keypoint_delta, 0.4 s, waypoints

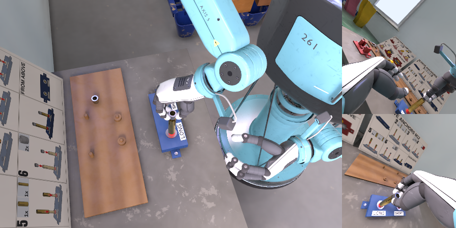R 20 589 300, -1 100 -1, -97 -1 25, 9, tips 15 34 124, 24 58 125, 6 59 125. L 155 598 221, -93 0 38, 38 0 93, 31, tips 15 -23 124, 21 -70 125, 4 -70 125. Base. Camera 720, 2 89 45, 100 -3 0

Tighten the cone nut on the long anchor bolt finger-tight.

R501500497481500492519500513t502509497i499494498m500495498 L500500500502499504498499496t500499500i500500500m500500500 B500500500
